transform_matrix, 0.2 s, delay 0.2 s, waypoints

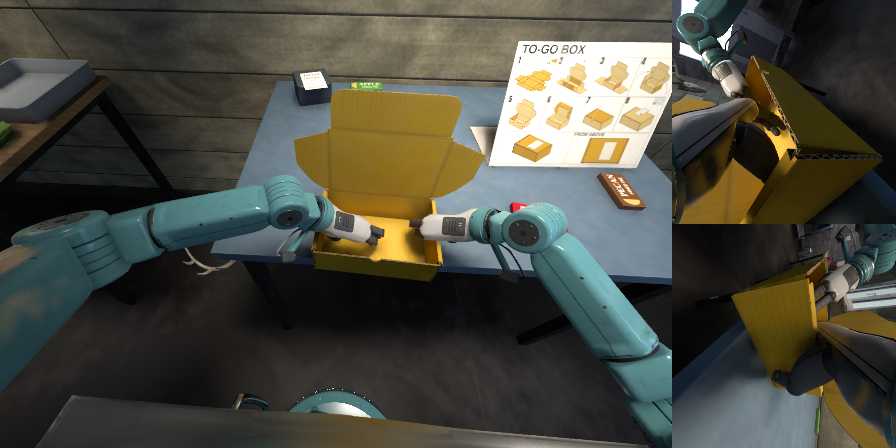R 511 -182 825, 57 -3 -82, 5 100 0, 3, tips 16 40 122, 19 58 124, 5 58 124. L 482 -11 817, 40 -7 -92, 7 100 -5, 73, tips 11 -2 123, 20 -91 125, 4 -90 125. Base. Head 4 54. Camera 150 5 1325, 59 4 -81, 7 -100 0
right matrix: -0.817 0.050 0.574 0.511 0.039 0.999 -0.032 -0.182 -0.575 -0.004 -0.818 0.825; gripper: 0.003; thumb: 0.016 0.040 0.122; index: 0.019 0.058 0.124; middle: 0.005 0.058 0.124
left matrix: -0.916 0.072 0.396 0.482 0.048 0.996 -0.070 -0.011 -0.399 -0.045 -0.916 0.817; gripper: 0.073; thumb: 0.011 -0.002 0.123; index: 0.020 -0.091 0.125; middle: 0.004 -0.090 0.125
base: 0.000 0.000 0.000
head: 0.070 0.942

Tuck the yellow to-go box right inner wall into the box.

right matrix: -0.687 0.050 0.725 0.511 0.034 0.999 -0.037 -0.180 -0.726 -0.001 -0.688 0.819; gripper: 0.000; thumb: 0.020 0.068 0.108; index: 0.020 0.040 0.117; middle: 0.005 0.051 0.120
left matrix: -0.919 0.071 0.389 0.482 0.050 0.997 -0.064 -0.008 -0.392 -0.039 -0.919 0.806; gripper: 0.071; thumb: 0.015 -0.005 0.125; index: 0.021 -0.090 0.126
base: 0.001 0.000 0.000
head: 0.072 0.942
